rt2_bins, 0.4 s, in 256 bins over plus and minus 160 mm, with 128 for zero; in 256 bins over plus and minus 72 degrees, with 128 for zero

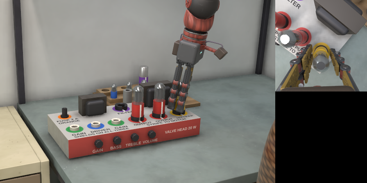R 578 36 92, 12 10 -99, 64 -77 0, 42. Base. Camera -405 690 505, 84 -44 -32, -46 -89 3

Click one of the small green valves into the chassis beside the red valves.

0 128 128 177 128 128 128 174 128 128 128
